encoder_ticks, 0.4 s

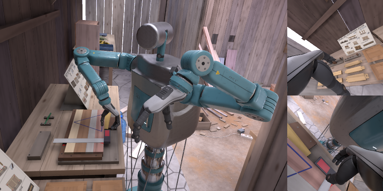R joints 99 37 -115 133 94 -56 -70, 265 -112 117, 31 0 -95, -87 41 -28, 42, tips 15 17 124, 21 74 125, 4 75 125. L joints 23 104 15 109 101 -82 23, 387 435 445, 0 0 -100, -100 0 0, 96, tips 15 12 123, 21 -106 124, 4 -106 125. Torso joints 373. Base. Camera 726 848 788, -53 -74 -41, -83 54 9
3177,2474,734,3557,3123,1413,1254,42,15,17,124,21,74,125,4,75,125,2307,3232,2220,3293,3201,1118,2307,96,15,12,123,21,-106,124,4,-106,125,373,0,0,2048

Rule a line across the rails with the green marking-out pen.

3185,2477,743,3562,3137,1405,1253,43,15,17,124,21,76,125,4,76,125,2306,3232,2220,3293,3201,1118,2307,96,15,12,123,21,-106,124,4,-106,125,373,0,0,2048
